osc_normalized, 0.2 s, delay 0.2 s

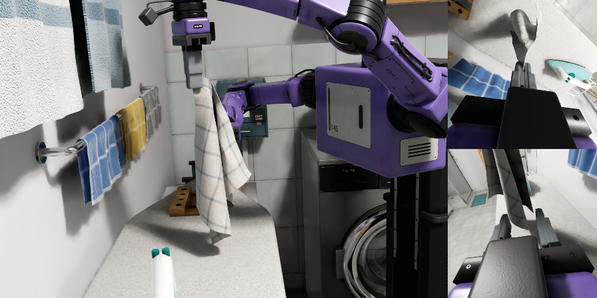R 482 -25 325, 48 86 -17, 88 -48 0, 44. L 564 128 508, 0 0 -100, -4 100 0, 2. Base. Camera 852 1120 612, -32 -92 -23, -94 34 -7

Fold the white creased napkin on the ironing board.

[0.000, 0.000, 0.000, 0.000, 0.000, 0.000, 0.06, 0.003, 0.000, 0.005, -0.001, 0.001, 0.143, 1.00, 0.000, 0.000, 0.000]
